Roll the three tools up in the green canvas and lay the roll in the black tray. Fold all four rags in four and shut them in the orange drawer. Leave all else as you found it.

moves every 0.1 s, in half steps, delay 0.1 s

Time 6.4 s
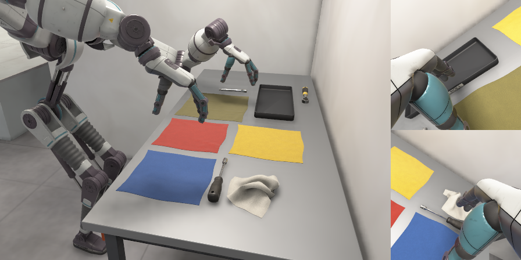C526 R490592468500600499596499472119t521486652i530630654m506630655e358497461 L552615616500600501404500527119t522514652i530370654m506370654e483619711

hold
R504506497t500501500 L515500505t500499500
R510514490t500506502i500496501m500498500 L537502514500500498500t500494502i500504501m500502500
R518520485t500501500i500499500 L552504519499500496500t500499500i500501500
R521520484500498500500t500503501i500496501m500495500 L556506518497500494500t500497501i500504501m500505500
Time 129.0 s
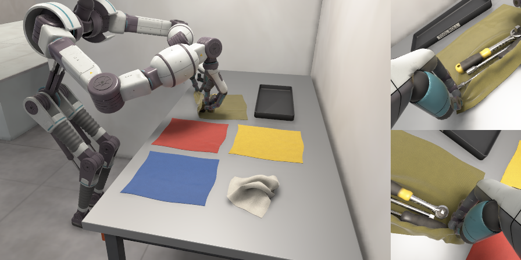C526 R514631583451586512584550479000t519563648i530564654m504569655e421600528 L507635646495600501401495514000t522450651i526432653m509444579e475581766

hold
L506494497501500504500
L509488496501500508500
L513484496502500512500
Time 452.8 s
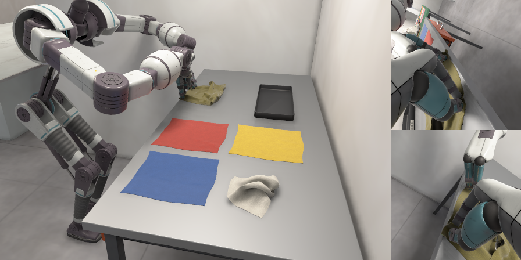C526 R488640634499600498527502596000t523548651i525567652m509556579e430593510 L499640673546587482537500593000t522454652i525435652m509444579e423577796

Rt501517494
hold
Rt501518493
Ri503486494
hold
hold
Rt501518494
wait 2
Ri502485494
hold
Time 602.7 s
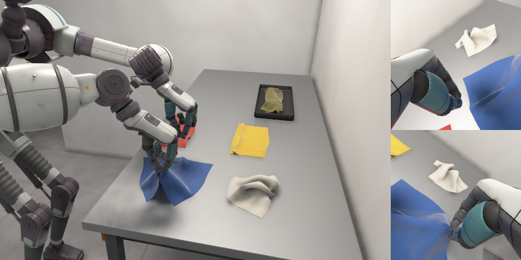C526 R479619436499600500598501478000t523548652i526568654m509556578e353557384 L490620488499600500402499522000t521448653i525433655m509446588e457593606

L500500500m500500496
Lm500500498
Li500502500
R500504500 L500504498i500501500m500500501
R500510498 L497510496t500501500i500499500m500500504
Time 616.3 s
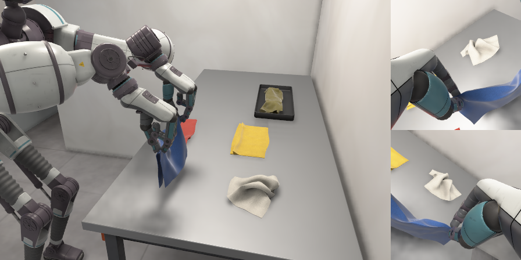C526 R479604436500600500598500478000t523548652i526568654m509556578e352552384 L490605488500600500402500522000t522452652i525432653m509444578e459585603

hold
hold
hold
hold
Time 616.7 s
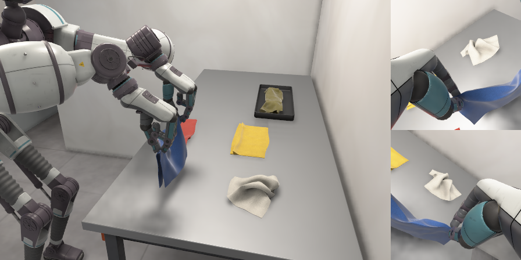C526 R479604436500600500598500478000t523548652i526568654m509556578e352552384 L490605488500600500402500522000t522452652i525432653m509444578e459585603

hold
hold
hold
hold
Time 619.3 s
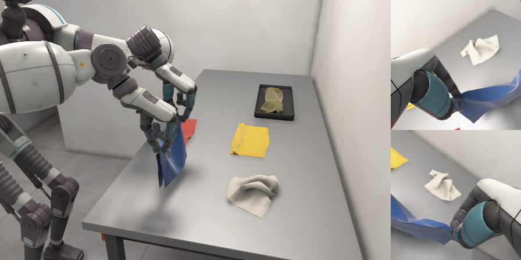C526 R479604436500600500598500478000t523548652i526568654m509556578e352552384 L490605488500600500402500522000t522452652i525432653m509444578e459585603

hold
hold
hold
hold
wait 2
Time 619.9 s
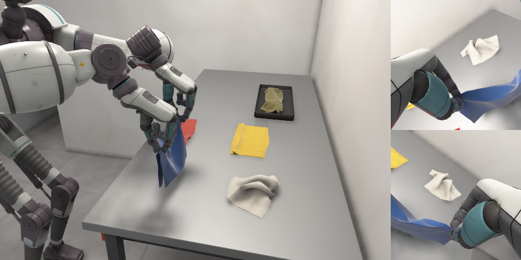C526 R479604436500600500598500478000t523548652i526568654m509556578e352552384 L490605488500600500402500522000t522452652i525432653m509444578e459585603

hold
hold
hold
hold
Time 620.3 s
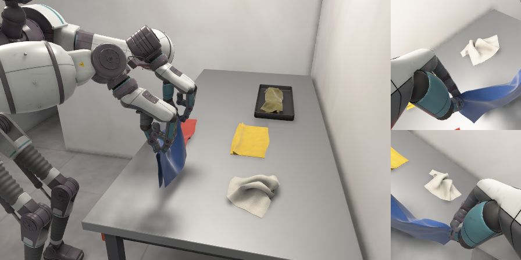C526 R479604436500600500598500478000t523548652i526568654m509556578e352552384 L490605488500600500402500522000t522452652i525432653m509444578e459585603

hold
hold
hold
hold
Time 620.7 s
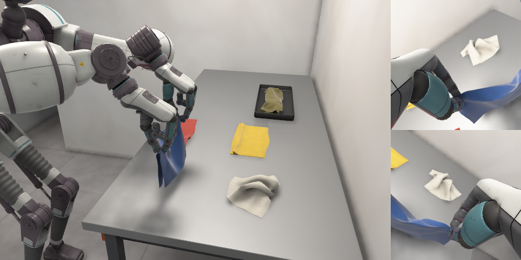C526 R479604436500600500598500478000t523549652i526568654m509556578e352552384 L490605488500600500402500522000t522452652i525432653m509444578e459585603

hold
hold
hold
hold
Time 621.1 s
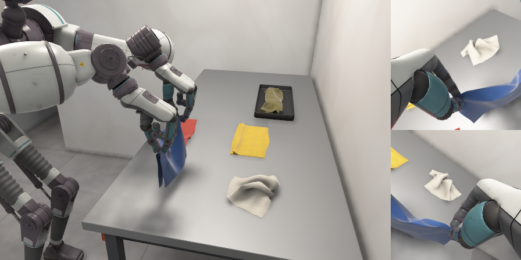C526 R479604436500600500598500478000t523549652i526568654m509556578e352552384 L490605488500600500402500522000t522452652i525432653m509444578e459585603

hold
hold
hold
hold
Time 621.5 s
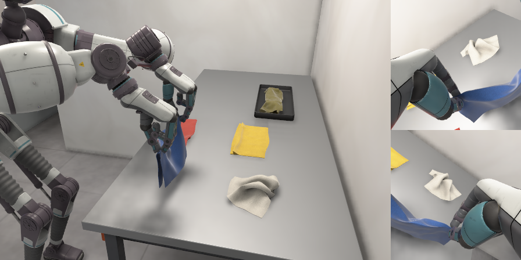C526 R479604436500600500598500478000t523549652i526568654m509556578e352552384 L490605488500600500402500522000t522452652i525432653m509444578e459585603

hold
hold
hold
hold
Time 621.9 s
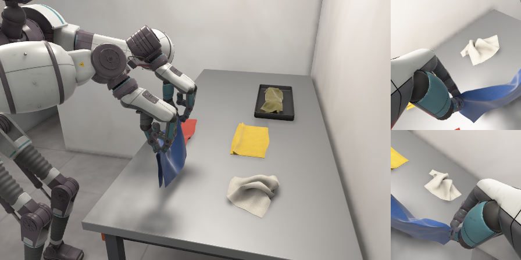C526 R479604436500600500598500478000t523549652i526568654m509556578e352552384 L490605488500600500402500522000t522452652i525432653m509444578e459585603

hold
hold
hold
hold
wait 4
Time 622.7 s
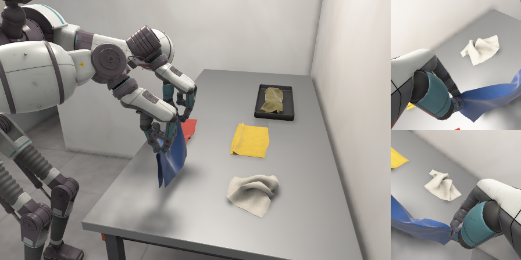C526 R479604436500600500598500478000t523549652i526568654m509556578e352552384 L490605488500600500402500522000t522452652i525432653m509444578e459585603

hold
hold
hold
hold
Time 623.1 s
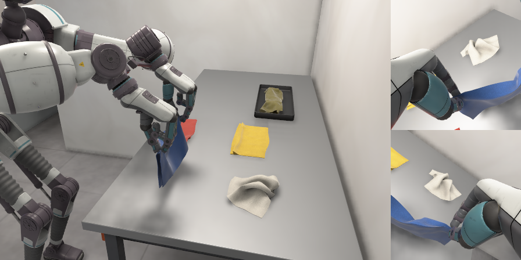C526 R479604436500600500598500478000t523549652i526568654m509556578e352552384 L490605488500600500402500522000t522452652i525432653m509444578e459585603

hold
L500500502
R500500498 L501500504
L501500506
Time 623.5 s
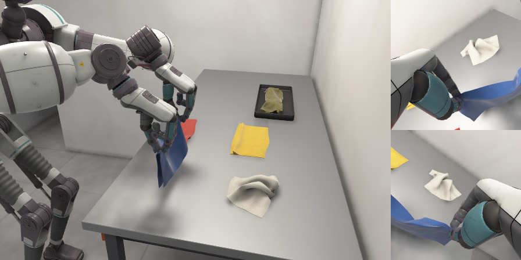C526 R479604436500600500598500478000t523549652i526568654m509556578e352552384 L490605488500600500402500522000t522452652i525432653m509444578e459585604

R499500496
L501500504
R499500496 L501500504
L501500504
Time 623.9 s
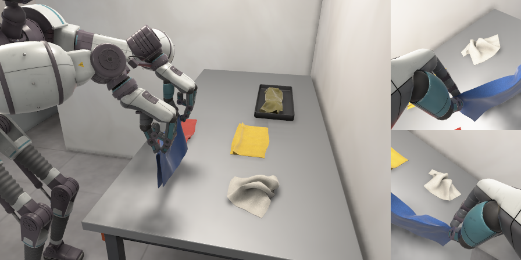C526 R479604436500600500598500478000t523549652i526568654m509556578e352552384 L490605489500600500402500522000t522452652i525432653m509444578e458585604

R500498498 L501500504
hold
hold
hold
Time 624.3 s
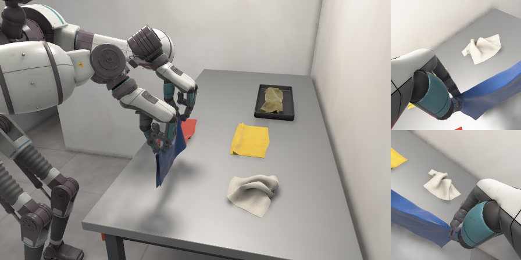C526 R478604435500600500598500478000t523549652i526568654m509556578e352552383 L490605490500600500402500522000t522452652i525432653m509444578e458585605

hold
hold
hold
hold
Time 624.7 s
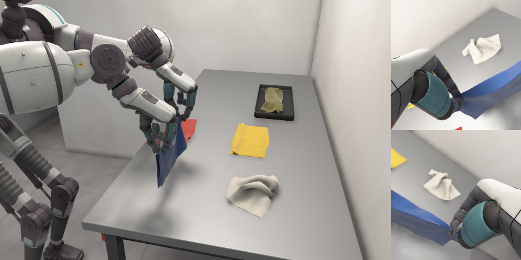C526 R478604435500600500598500478000t523549652i526568654m509556578e352552383 L490605489500600500402500522000t522452652i525432653m509444578e458586605

hold
hold
hold
hold
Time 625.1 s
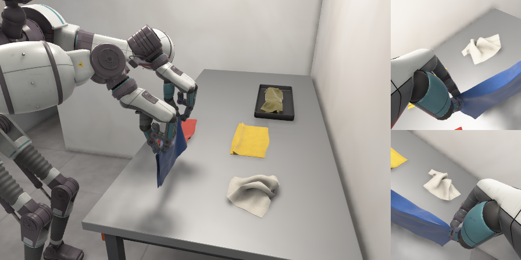C526 R478604435500600500598500478000t523549652i526568654m509556578e352552383 L490605489500600500402500522000t522452652i525432653m509444578e458585605

hold
hold
hold
hold
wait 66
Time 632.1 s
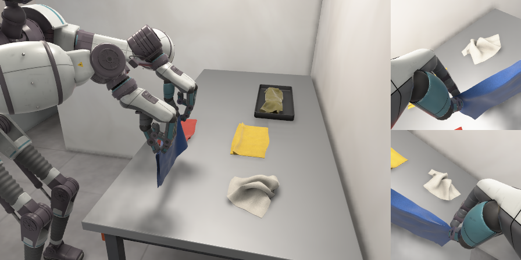C526 R478604435500600500598500478000t523549652i526568654m509556578e352552383 L490605489500600500402500522000t522452652i525432653m509444578e458585605

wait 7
R500502500
R498508500500500498500 L498508500500500498500
R494516501499500496500 L494516501499500494500
R492520501499500494500 L492520501499500494500
R492520501499500494500 L492518501499500494500
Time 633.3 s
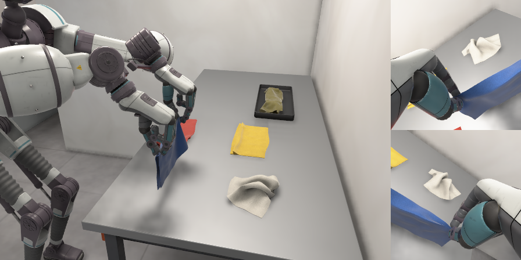C526 R478606435502600500598498478000t523549652i526568654m509556578e351553383 L490607490502600500402502522000t522452652i525432653m509444578e458587606

R490518502499500494500 L490520502499500494500
R488522502499500494500 L488522502499500494500
R486522503499500494500 L489524504499500494500e496510513
R486522503499498492500 L487524504499500494500e496508513
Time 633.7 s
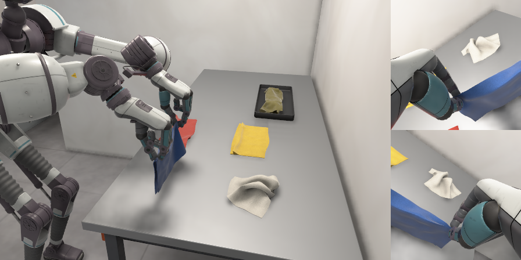C526 R476611436506600499597494478000t523549652i526568654m509556578e348556382 L488611490507600499403507522000t522452652i525432653m509444578e457590607

R483522505496500491500 L483522505496500491500
R478526504496500487500 L478524504496500487500
R476526504497500484500 L476526504497500484500
R472526505497500484500 L472528505497500484500
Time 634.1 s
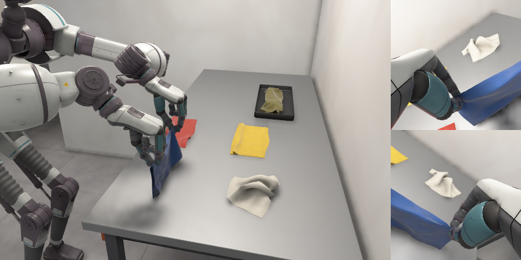C526 R473615436514599496597485479000t523549652i526568654m509556578e343558381 L485616491514599496404515522000t522452652i525432653m509444578e456592610

R470528505497500484500 L471528507497500484500
R469528508497500484500 L471526507495500485500
R469528508497500482500 L469528508497500484500e494516511
R469528508497500484500e464512494 L467528506497500484500e496514509
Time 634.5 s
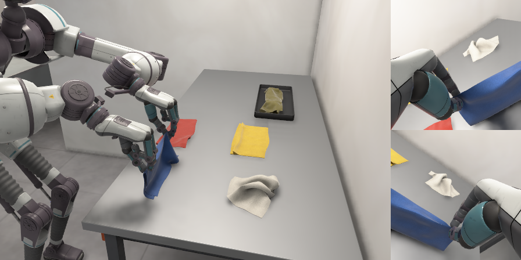C526 R467621438525597494594474479000t523549652i526568654m509556578e335562379 L479622492526596494406526521000t522452652i525432653m509444578e454597613

R470526505497500484500e469510498 L470524505497500484500
R472522505497500482500 L473524507497500484500
R473524507497500482500 L473524507497500482500
R473524507494500481500 L473524507494498481500
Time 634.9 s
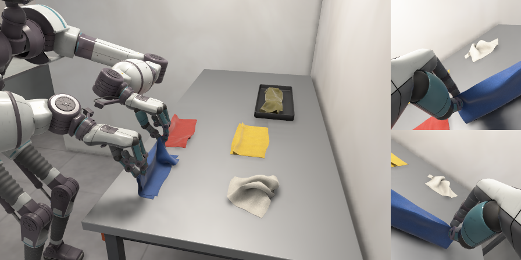C526 R461626439537593492590462480000t523549652i526568654m509556578e328565378 L473626493537593492410538521000t521452652i525432653m509444578e453601615

R475524507494500481500 L474524505494498481500
R474524505496500480500 L476524504496500480500
R476522504496500480500 L476522504496500480500e494512501
R476522504496500478500 L477520506496500478500
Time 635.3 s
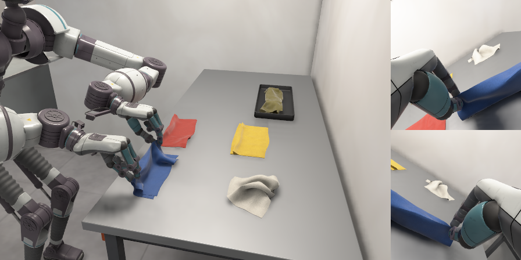C526 R457630440549586489584449481000t523549652i526568654m509556578e322569378 L469631494550586489416551519000t521452652i525432653m509444578e451606616

R477520506496500478500 L477520506496500478500
R476522504496500478500 L476522504496500480500
R478520504494500481500 L478520504496500480500
R480520504494500481500 L478520504496500480500e493516495
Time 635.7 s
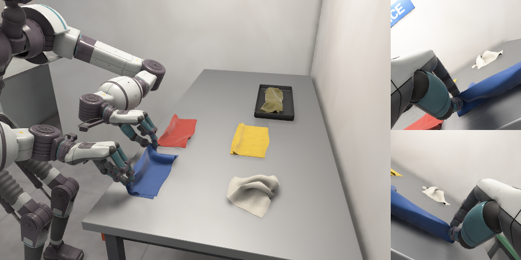C526 R452634441562577486575437483000t523549652i526568654m509556578e317572378 L464634495562577486425563517000t521452652i525432653m509444578e450609616

R480518504494500479500 L479520506494500481500e493514493
R480518504496500480500 L481516506494500481500e495512493
R488512502498500488500 L488512502497500486500
hold
